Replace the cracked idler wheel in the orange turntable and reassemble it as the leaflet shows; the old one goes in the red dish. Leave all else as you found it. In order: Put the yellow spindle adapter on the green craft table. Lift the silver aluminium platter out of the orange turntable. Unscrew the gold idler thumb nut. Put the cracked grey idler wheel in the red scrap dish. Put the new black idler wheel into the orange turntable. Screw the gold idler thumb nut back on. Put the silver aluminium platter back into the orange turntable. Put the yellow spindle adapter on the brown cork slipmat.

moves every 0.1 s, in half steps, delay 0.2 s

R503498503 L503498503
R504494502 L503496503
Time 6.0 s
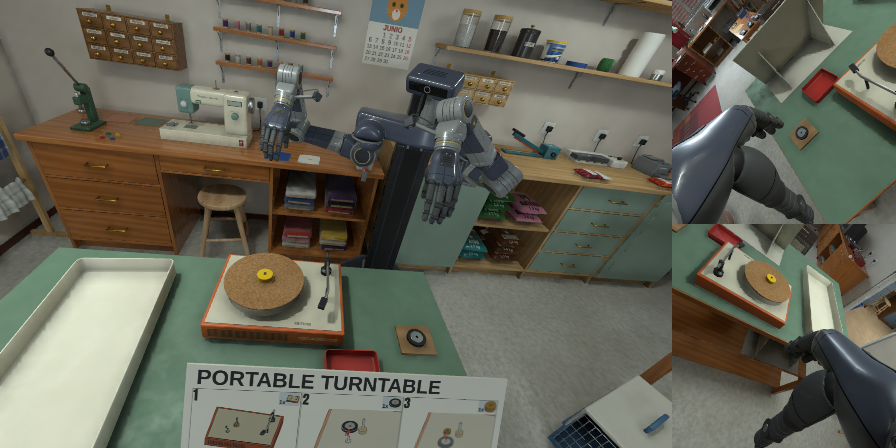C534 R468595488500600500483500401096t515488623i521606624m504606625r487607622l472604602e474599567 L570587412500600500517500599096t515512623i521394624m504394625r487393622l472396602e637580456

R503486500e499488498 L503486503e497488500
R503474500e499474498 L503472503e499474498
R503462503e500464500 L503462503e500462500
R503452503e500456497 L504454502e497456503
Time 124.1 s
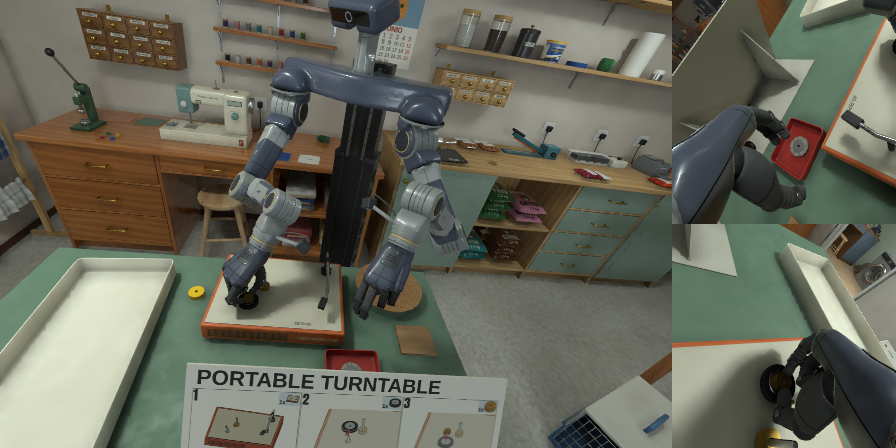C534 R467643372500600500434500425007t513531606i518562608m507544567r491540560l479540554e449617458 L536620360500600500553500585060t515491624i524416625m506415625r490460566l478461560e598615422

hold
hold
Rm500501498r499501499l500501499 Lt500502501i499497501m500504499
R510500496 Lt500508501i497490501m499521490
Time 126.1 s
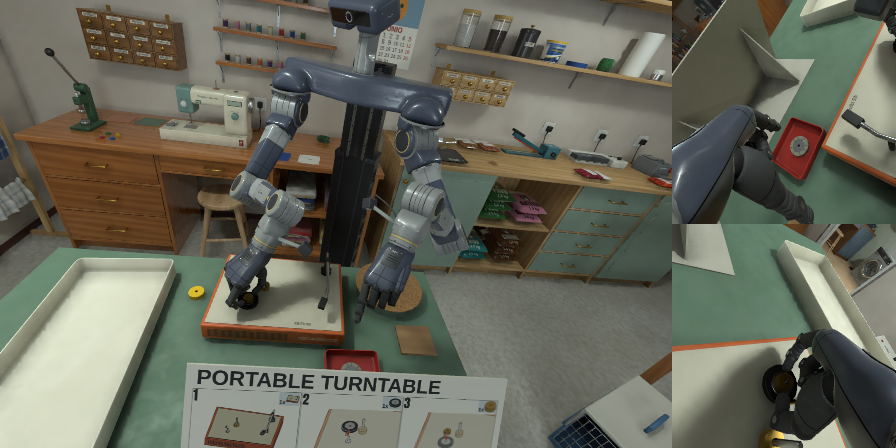C534 R468643372500600500433500426018t515524607i520570608m507544567r490541559l478540553e450617457 L536620360500600500553500585071t515512623i515396624m507456574r490460566l478461560e598615422

Rt501501500m500499505l500500502 Lt500492501i500503501
R498492501r500500504l500500502 L512504508501500504500t500485501i500512501
R500482503 L527510516505500509500t500485499i500512501
R501468504m500500501r500500502l500500502 L552522526510500518500t500488494i500511498
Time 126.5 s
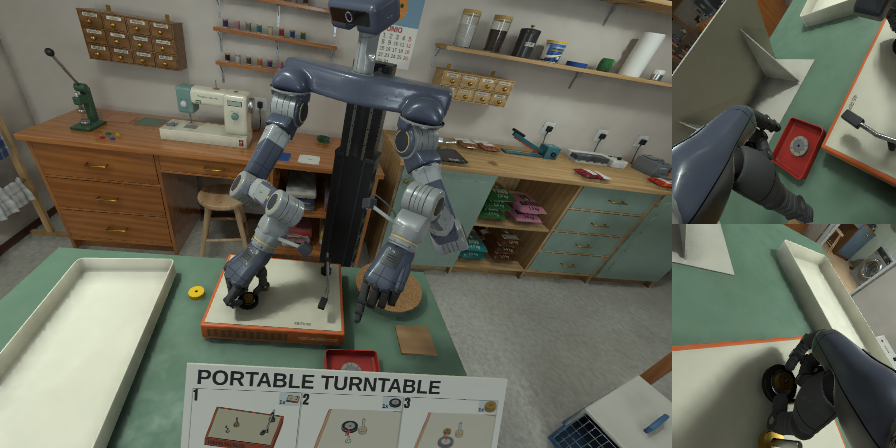C534 R468642372500600501433500426018t516524606i517570608m507543573r490541564l478539557e450617457 L537621360499600501553500585062t515505624i515400625m507456574r490460566l478461560e598616423

R502456506497498500500t500497500i499503499 L573532538517500525500t500493493i500510489
R511446509496492498500t499489503i498511503l501500501 L586540544518500530500t500496494i500506493
R522442516496486498500t498487507i498513507 L592542545519500531500t500497495i500504493
R535448525490480498500 L593544546521500530500t500493496i500503501m500500499l500500499
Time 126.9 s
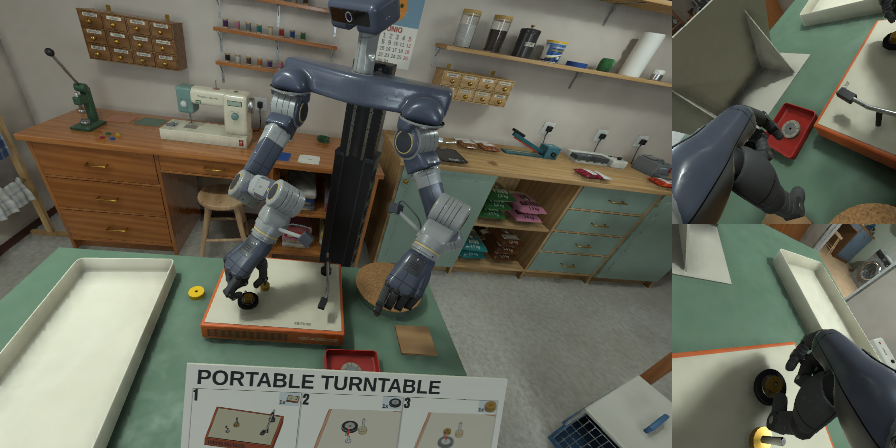C534 R469634372500600499435499424022t516521607i516573608m507543574r490541566l478539559e449615455 L551627368482598511553500585041t515492618i515416618m507456574r490460566l478461560e601625438

R546460534487472498500 L592544547521502530500t500498498i500501498m499500500l501500500
R553474539489468496500t499498502e490520522 L592544547521502530500t498500499
R555486539488466495500t500499501e491522526 L590544546521500530500t500502500
R554490538486466496500 L582544540518500527500
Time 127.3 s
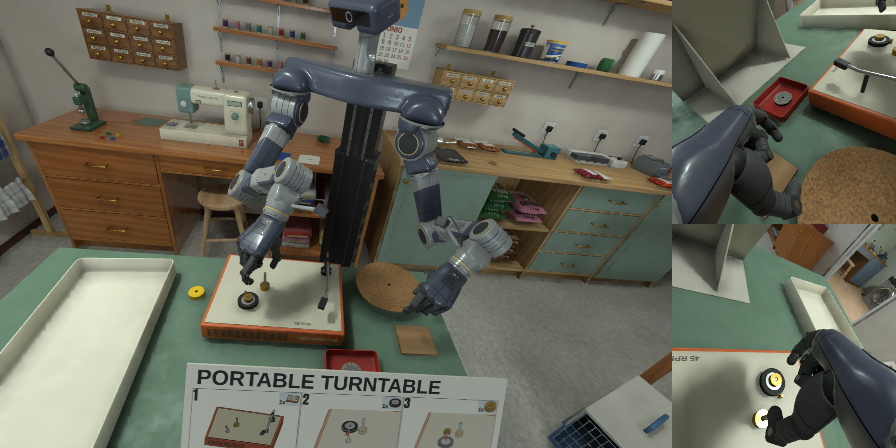C534 R479625378503600491451494413037t514511614i515583615m507543574r490541566l479539559e448617458 L570637378460588525554500584036t515488614i515417616m506456574r490460566l479461560e601631452

R555492539486466496500 L571542536515500524500m501500500
R554492538488466495500 L546534526510500515500e512496511
R554492538488466495500 L524524516505500506500
R553492539486466496500 L509512508
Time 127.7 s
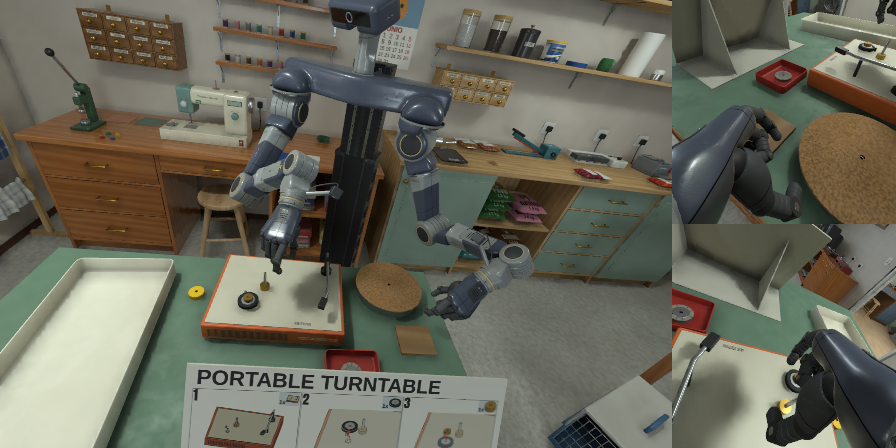C534 R491623386509598482475485404038t515511614i515583615m507543574r490541566l479539559e447623465 L585645386445576534553501585038t515489614i515417615m506456574r490460566l479461560e602632456

R553492539486466496500
R554492538486466496500 L498498501502502499500
R554492538488466495500
R554492538488466495500e498516528 L498498501500500500500
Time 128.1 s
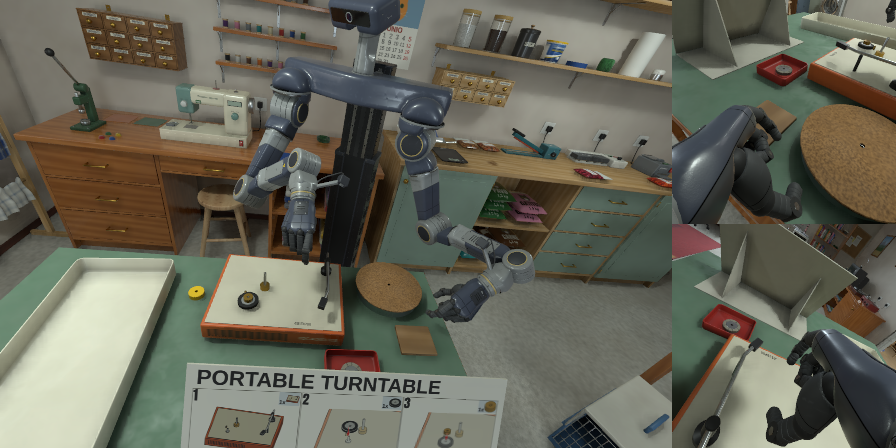C534 R503621393517595476499475403038t515511614i515583615m507543574r490541566l479539559e448628472 L586647386445576535553500585038t515489614i515417615m507456574r490460566l479461560e603632457

R554494538485466495500e497514530
R554500538485466495500e502516536
R554506538486466496500
R553518536486466496500
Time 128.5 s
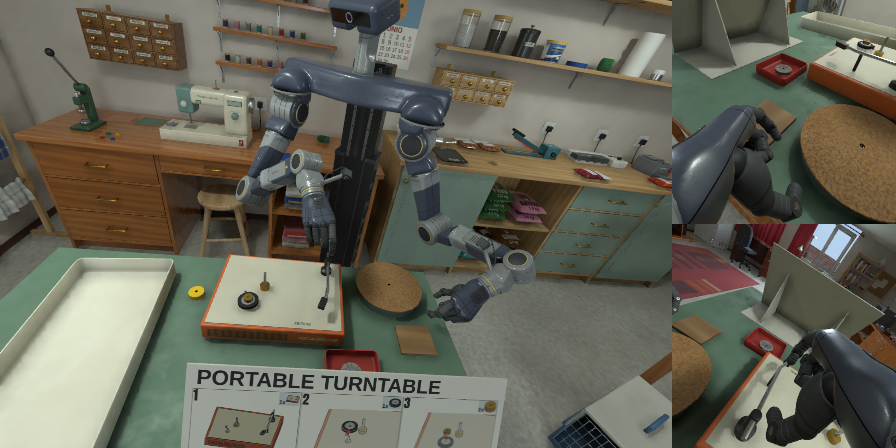C534 R516620401527592471522465409038t515511614i515583615m507543574r490541566l479539559e448631479 L586647386445575535553500584038t515489614i515417615m507456574r490460566l479461560e603632457

R553532536488466495500
R551548538488466495500
R550558536488468495500
R543564531489472496500
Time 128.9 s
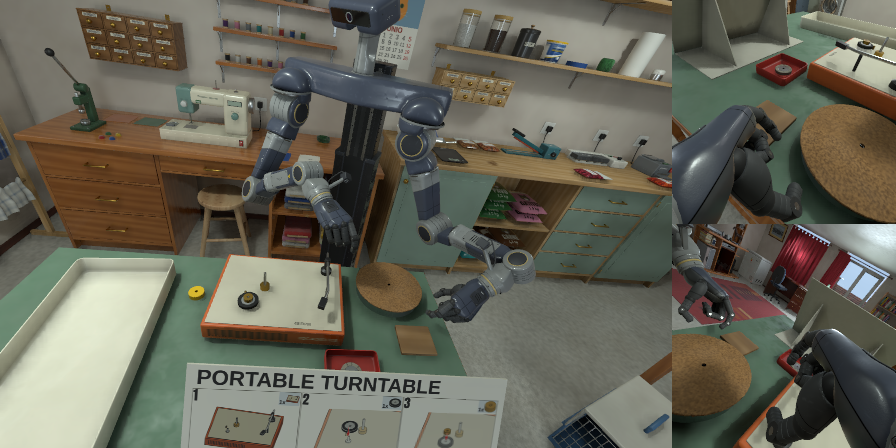C534 R528627409537588471544456422038t515511614i515583615m507543574r490541566l479539559e451636491 L586647386445575535553500585038t515489614i515417615m507456574r490460566l479461560e603632457

R535566525490476498500e516512552
R523552517493484498500e509506535
R511534509e506504522
R504516505499498498500
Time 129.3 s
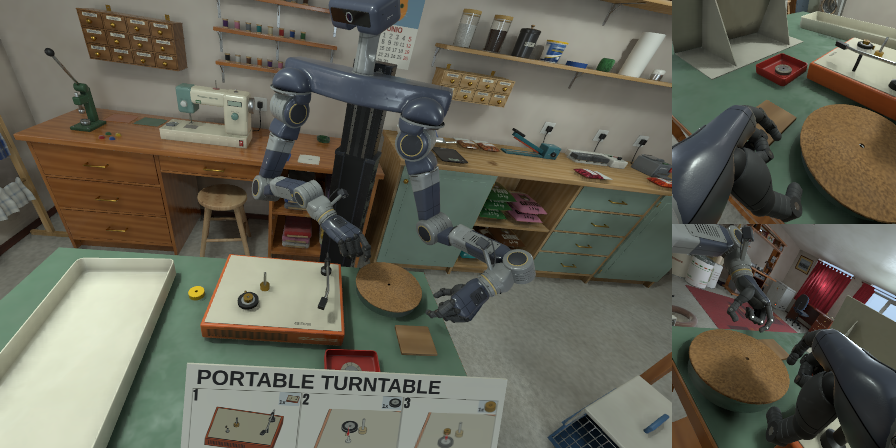C534 R537640414544585472555450433038t515511614i515583615m507543574r490541566l479539559e456639502 L586647386445575535553500585038t515489614i515417615m507456574r490460566l479461560e603632457

R501506504
R498500504
hold
hold
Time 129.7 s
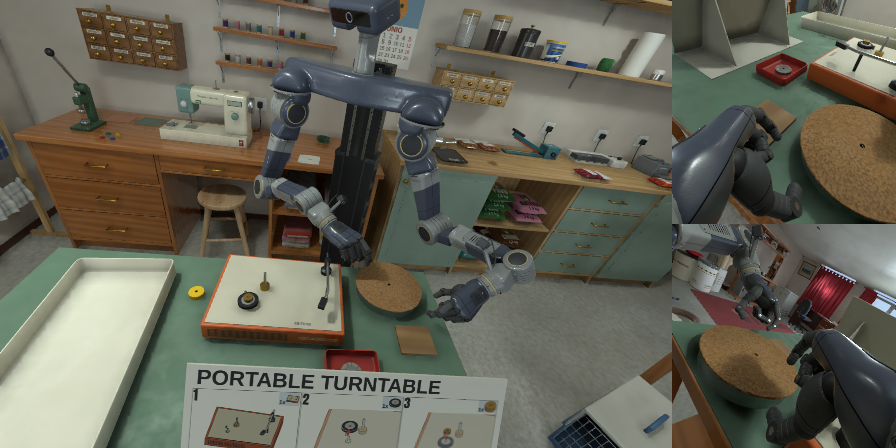C534 R537642414545585472555449434038t515511614i515583615m507543574r490541566l479539559e456639504 L586647386445575535553500584038t515489614i515417615m507456574r490460566l479461560e603632457

hold
R501502502t500497505i500503505 L497502505t500503504i500497504
R506508500 L494508508
R510516496 L488516511t500503504
R516522494 L481524514
R521528490 L478528517
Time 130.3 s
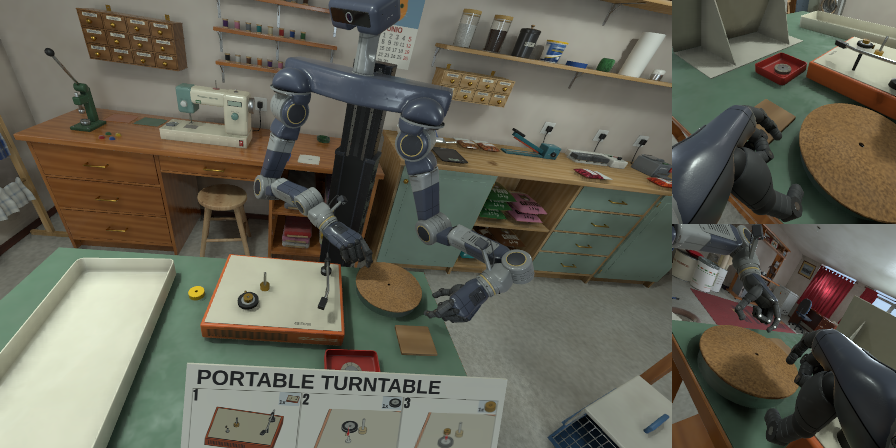C534 R538644414545585472555449434042t515508619i515586620m507543574r490541566l479539559e456639503 L585649387445575535553500585042t515492618i515414619m507456574r490460566l479461560e601633458

R522528489 L476528518
R519522489 L479520516
R516512491 L482512513
R513504494 L485504510
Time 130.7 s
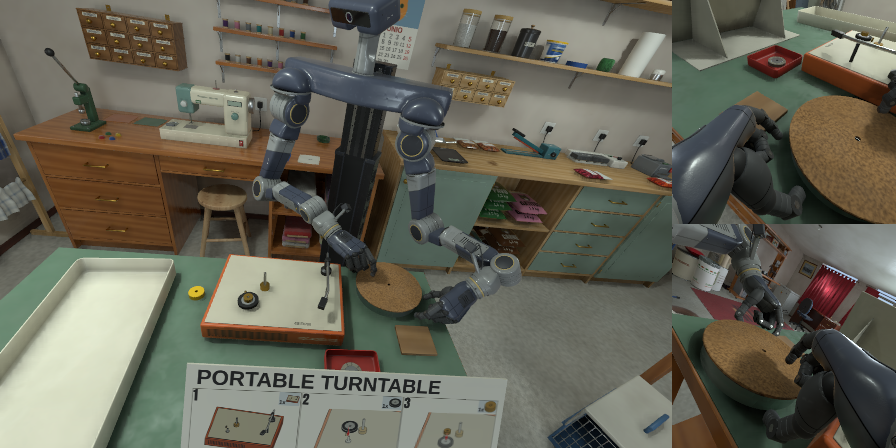C534 R543650411545585472555449434042t515508619i515586620m507543574r490541566l479539559e456638498 L581655390444575535553500585043t515493619i515414619m507456574r490460566l479461560e595636461

R512500495 L488500511
R509500495 L488500511
R510500496t501501500 L485502510
R510502496 L485502510t503500500
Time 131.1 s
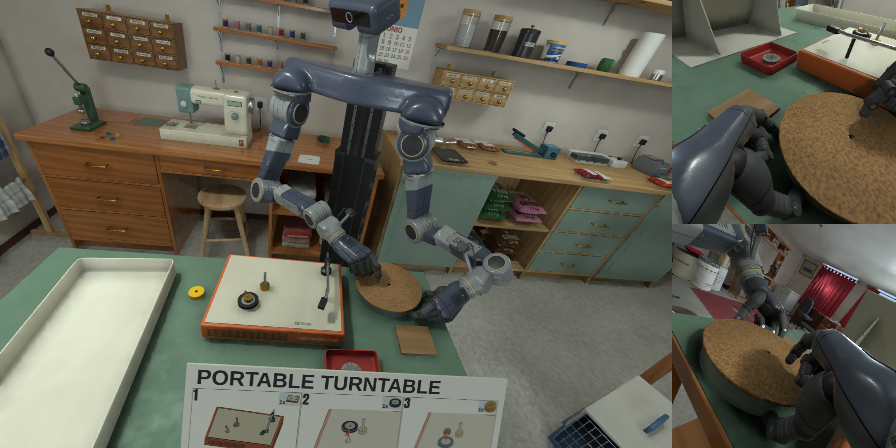C534 R546650409544585472555449434044t514506619i515586620m507543574r490541566l479539559e455638495 L579655392445576535553500585043t513493619i515413619m507456574r490460566l479461560e593636463

R509502498t502504499 L485504510
Rt502506499 Lt506500501i502501501
R507504499 Lt507500501i503502501
Rt503508499 Lt508501501
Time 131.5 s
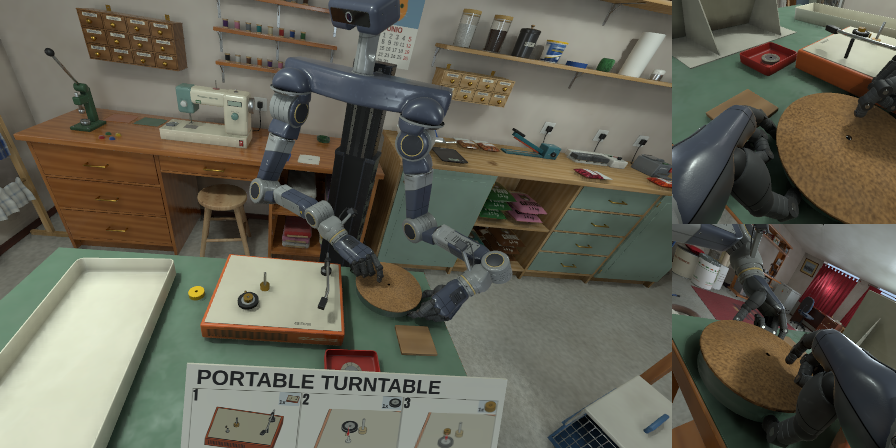C534 R546650409544586472556450434047t513503619i515586620m507543574r490541566l479539559e455638493 L578655392445576534553500585043t511493618i513412619m507456574r490460566l479461560e593637463

Rt503508499 Lt509501500
R507502499t503509499 Li504503501
R507498499t503509499 L485502510t510501500
R507492499t503510499 L485498510t511501500
R507482499 L485486510i504503501
R508470501t503512498 L485474510t512500500
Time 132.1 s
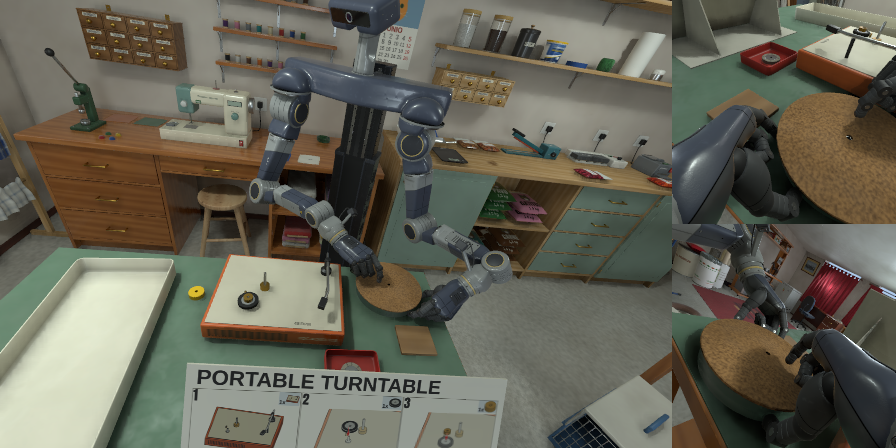C534 R546650408543586473556451434047t514503619i515586620m507543574r490541566l479539559e455638493 L578655392445576534553500585044t511493619i514412620m507456574r490460566l479461560e593637463

R508460503t504512498 L484466512t512500500i504504501
R508458503t504513498 L484464512t513499500i505505501
R508466501t505513497 L484472512
R508478501t505513497 L482480510t514499499i505506500
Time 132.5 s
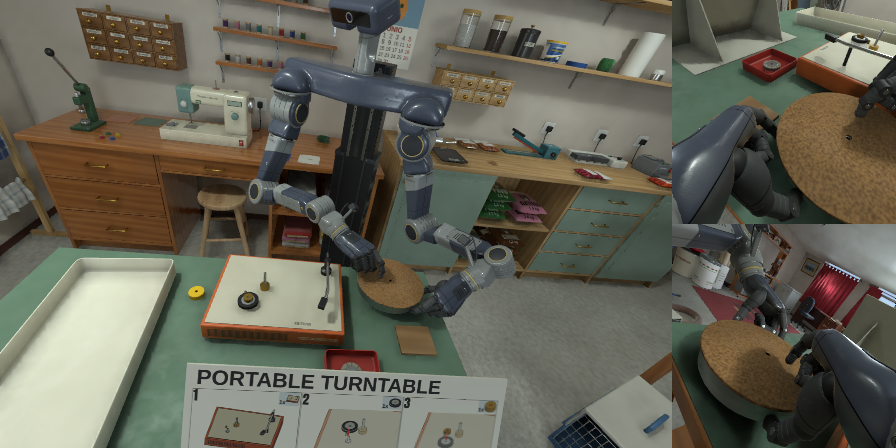C534 R546644408543586473556451434046t513504620i515586620m507543574r490541566l479539559e455637490 L579649392445576534552500585045t512494619i514412620m507456574r490460566l479461560e594636462

R508486501t505514497 L482490510
Rt505514496
Lt514498499i505507500
hold
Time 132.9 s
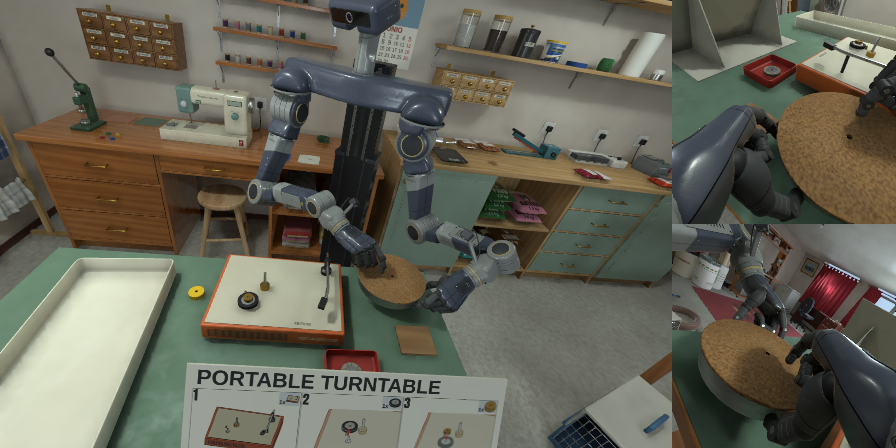C534 R546641408543586473556451434044t513506619i515586620m507543574r490541566l479539559e455637489 L579646392445576534552500585045t513494619i514412620m507456574r490460566l479461560e595636461

Rt505513496 Lt513498499
R508494501 L481498511i505508501
R503486500 L474490510503504503500t512497500
R493476498t505513496 L463478506503506503500i505509501
R480456496496506495500 L447460504501508502500t511497500
R468440494496508495500 L435444498501510502500t511497499e511492482
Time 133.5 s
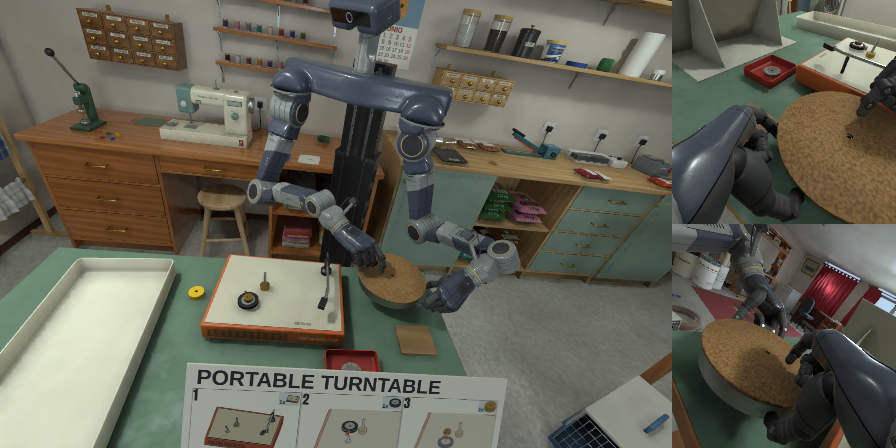C534 R545640408543586473557451434043t514507619i515586620m507543574r490541566l479539559e454636489 L578645391445576534553500585045t513494619i515412620m507456574r490460566l479461560e596635460

R462430493498508494500 L426434498503510503500i505510500e517488474
R457428490499510496500 L422430496503512503500t511496498
R452434491499510496500 L417434496503512503500
R445444489497510497500t503512497 L410444494500514503500i504511500
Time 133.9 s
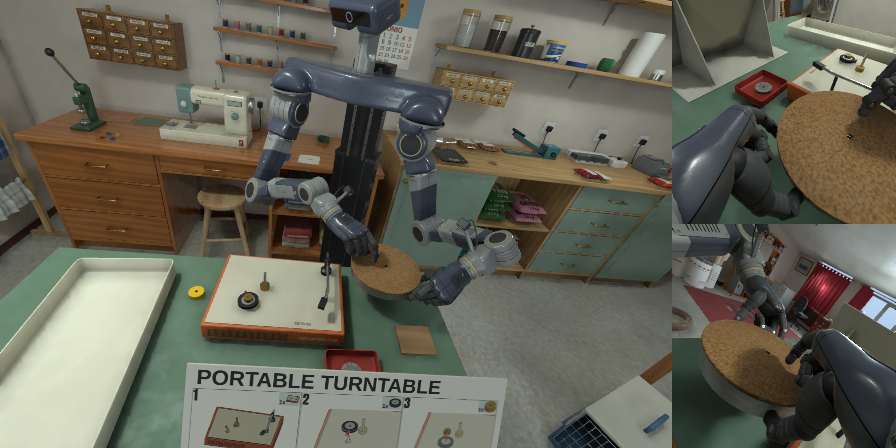C534 R536628407542586470553450431042t515508619i515586620m507543574r490541566l479539559e451635486 L568633388447576537556499583044t512493620i515412620m507456574r490460566l479461560e600632454

R438460487496512495500 L403462492500514503500i504512500
R433476487496514495500e485500519 L397476492503516503500i504513500
R430488487499514496500t503511497 L391488491503516503500
R427494487497512497500 L389496491501516504500i504514500
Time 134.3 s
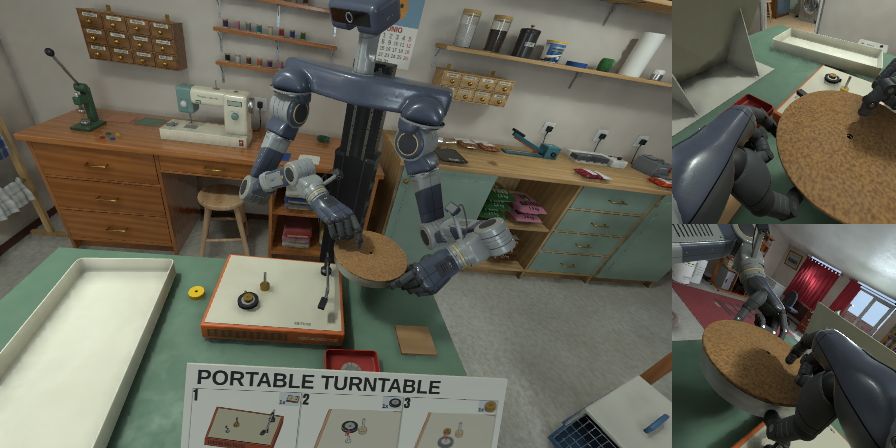C534 R522618405539586467547450427042t514508618i515586620m507543574r490541566l479539559e447634487 L552623383450577541563499578044t512493619i515411620m507456574r490460566l479461560e601628443

R426498485497514497500 L390498493500516503500t511496499
R427498484497514497500t503510498 L390498493501516502500i505515500
R429498485497514497500 L391498491501516502500e472476447
R429500485497514497500 L391498494501516502500e470474447
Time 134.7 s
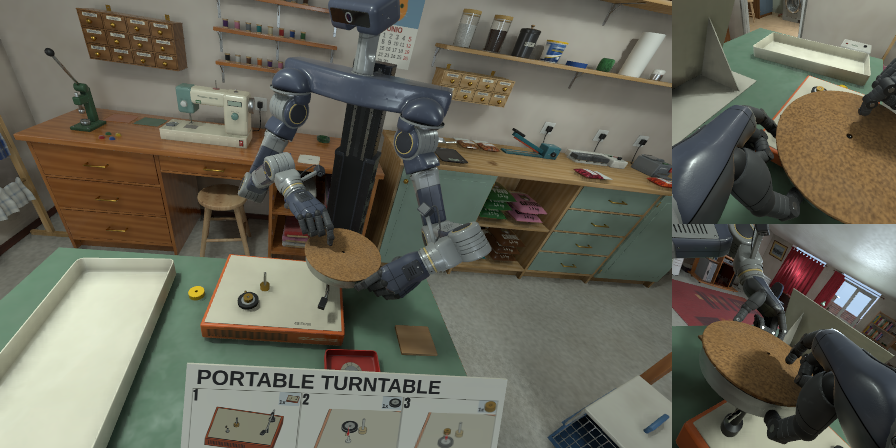C534 R504617402536586463540450423042t514508618i515586620m507543574r490541566l479539559e445635494 L532622378455576546570499571044t512493619i514411620m507456574r490460566l479461560e597624432

R427500484497512497500 L391498494500516503500i505515499
R427500484497512497500 L391498494501516504500i505516499
R427502484497514497500t503510498 L393500496503516503500
R430504484497514497500 L394502497501516502500t510495499i505516499
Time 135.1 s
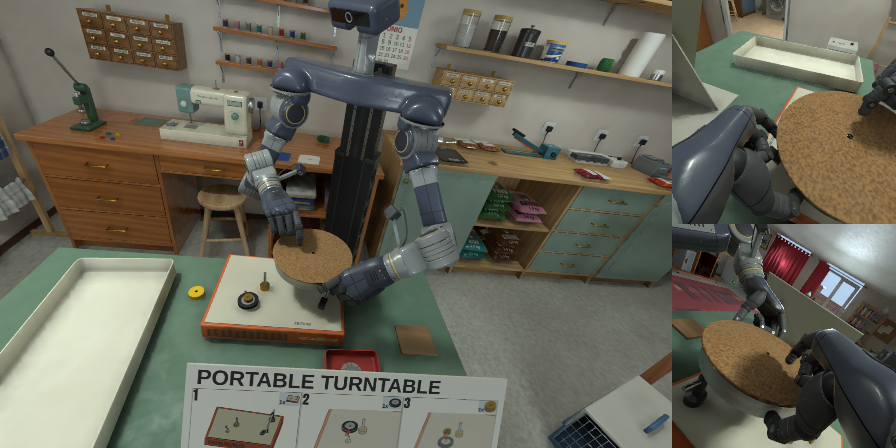C534 R487617399533586460533450420042t514508619i515586620m507543574r490541566l479539559e443635498 L513622372459576550576499565044t513493619i515412620m507456574r490460566l479461560e589618420

R436508484497512497500 L401506499500514503500
R444512485496510498500e494498511 L412510503500514503500i505516499
R464516489496508498500 L434516507501510502500i505517499
R485520492 L455518513501508502500t509494498
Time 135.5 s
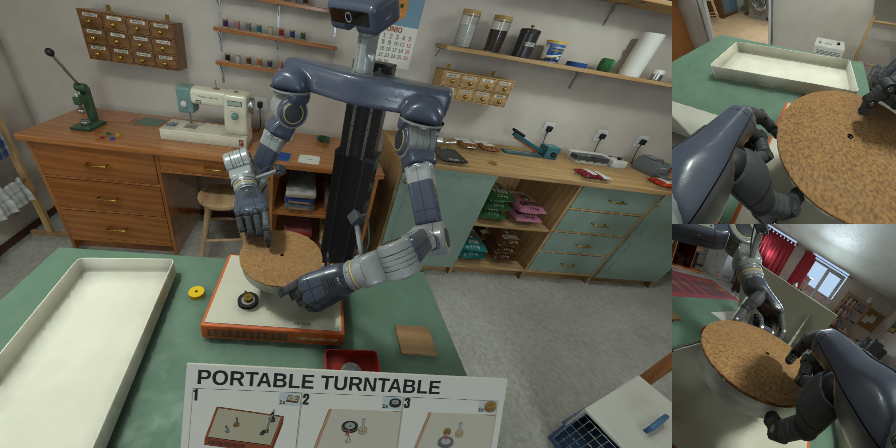C534 R470618396529586458525450417043t514507619i515586620m507543574r490541566l479539559e442634501 L494624367463576553582499558044t513494620i515412620m507456574r490460566l479461560e578611411

R500518494497502497500 L475514517
R509512495 L483508520
L487504522
Lt508495498
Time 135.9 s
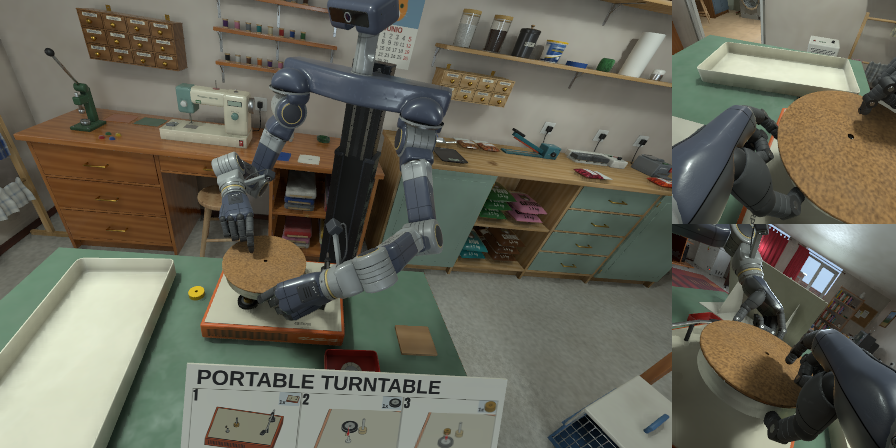C534 R465622395528586457523450416043t513507619i515586620m507543574r490541566l479539559e444635503 L488628366465577554583499555043t514493619i515413620m507456574r490460566l479461560e574610410

Li504516498
hold
Lt508496499
R512500495 L487498522
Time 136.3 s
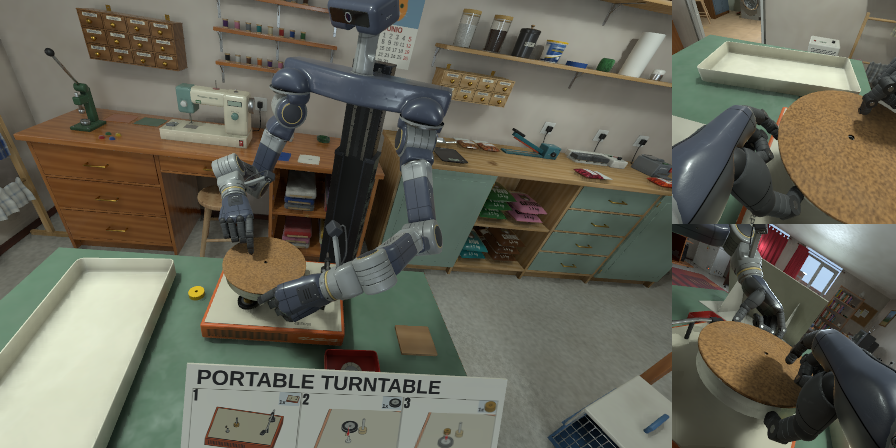C534 R465623395528586457523450416043t513507619i515586620m507543574r490541566l479539559e444635503 L488629366465577554583499556042t513492619i515414620m507456574r490460566l479461560e574611410

R510502496 L487500522i504514499
R510506496495500494500 L487502522502504499500i504513499
R510508496t503511497 L487504522t508496499i504512500
R510506496 L486502520502504499500
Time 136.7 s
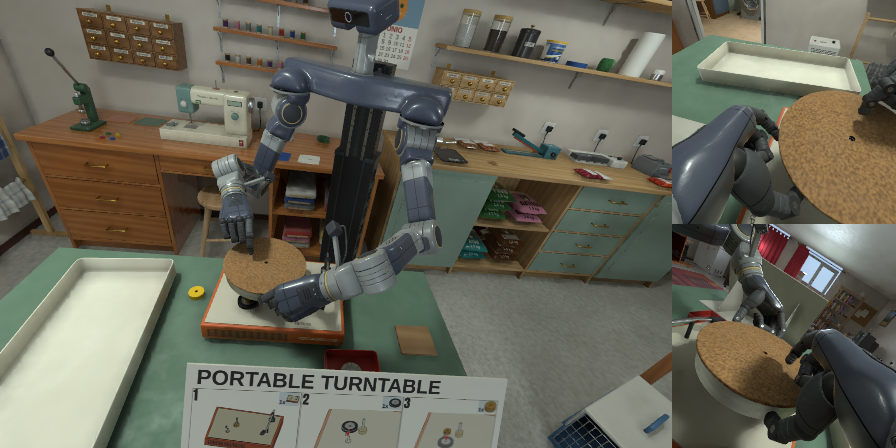C534 R465624395528586457523450416043t513507619i515586620m507543574r490541566l479539559e445636503 L488629366465577554583499556041t513492619i515416619m507456574r490460566l479461560e574611410

R510504496496500495500 L487502522i504511500
L487498522t508497499
Li504510500
hold
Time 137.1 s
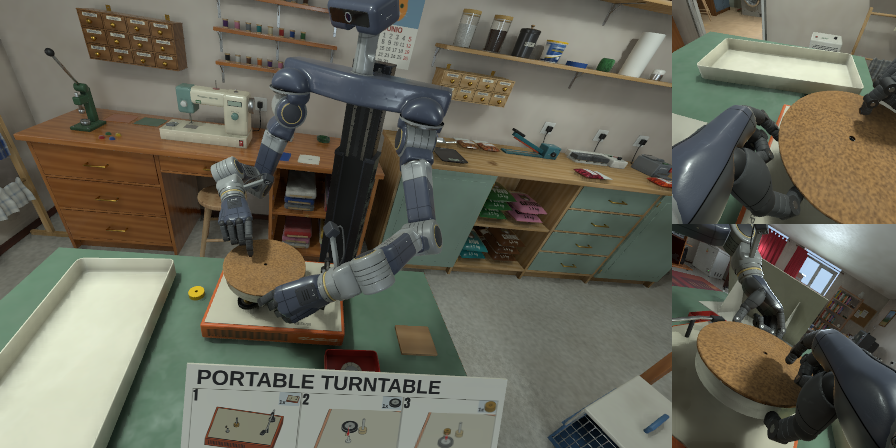C534 R464625395530585456522449417043t513507619i515586620m507543574r490541566l479539559e447636504 L488630366466578553583498556041t513492619i515416620m507456574r490460566l479461560e574611410

Li504509500
R512498495t502510497
L487498522i504508500
R512500495 L487500522t507498500
R512502495t503510497 L487502522
R510504494 L487504522i504507500
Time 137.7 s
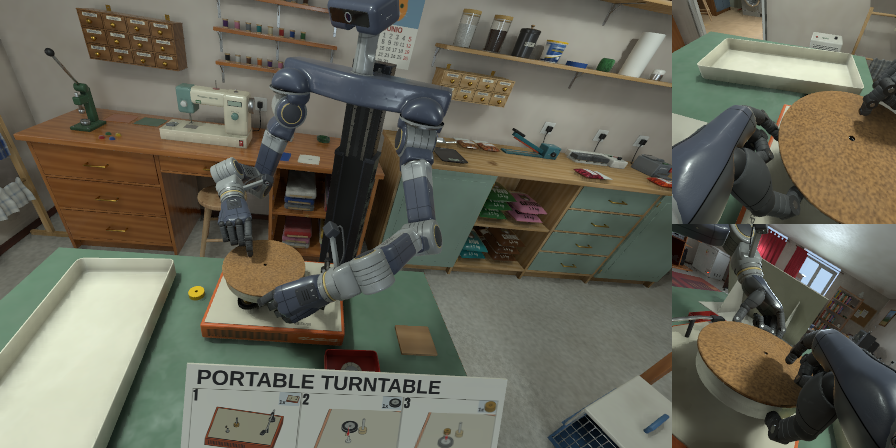C534 R464625395530585456522449417042t512508619i515586620m507543574r490541566l479539559e447636504 L487630365466578553583498556041t513492619i515416620m507456574r490460566l479461560e574611410

R510506494 L487508522t507499500
R512508495 L487510522
R512510495 L487510522i505506500
R512506495 L487504522t507500499
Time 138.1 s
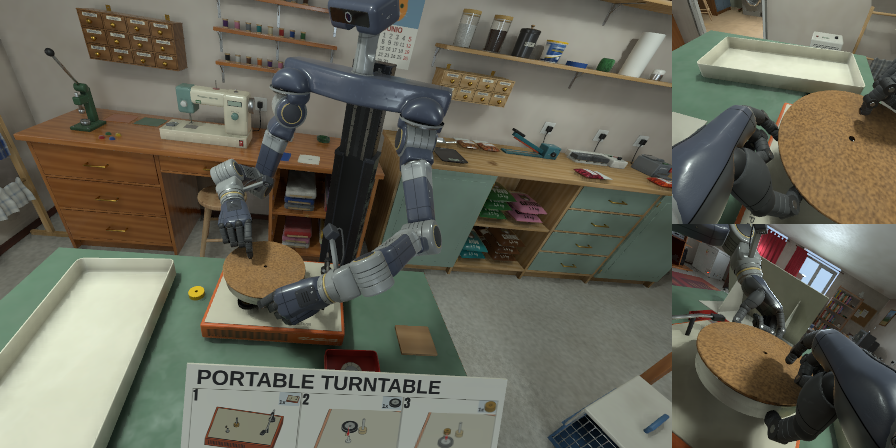C534 R464627395530585456522449417042t513508619i515586620m507543574r490541566l479539559e448637505 L487632365466578553583498556041t512491619i515416620m507456574r490460566l479461560e574611411

Rt502509498 L487500522501506502500i505505500
hold
Lt508500500i505504501
hold
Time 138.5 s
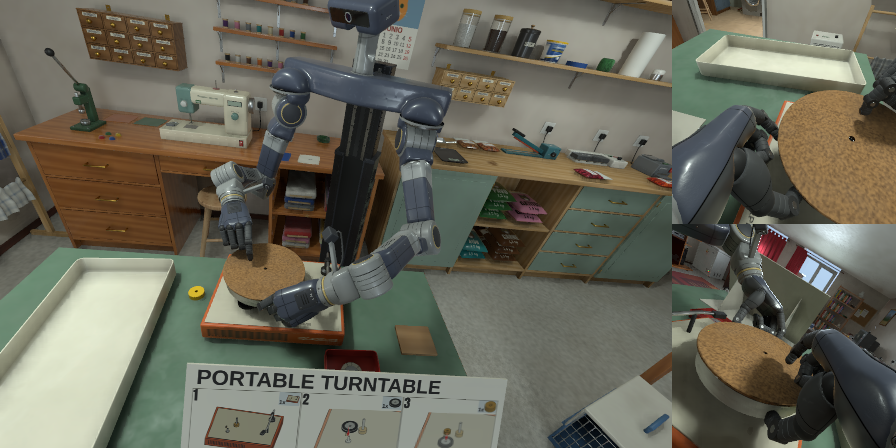C534 R464628395530585456522449417043t513507619i515586620m507543574r490541566l479539559e449637505 L487633365466578553583498556041t512492619i515415620m507456574r490460566l479461560e574612411

L489498520
R509504495t502509498 L489504520t508501500i505504501
R509514495 L486510520
R510522494 L486520520i505504500e496502501
R509526495 L487526522i505503500
R510526496 L489526520t508500500i504503500
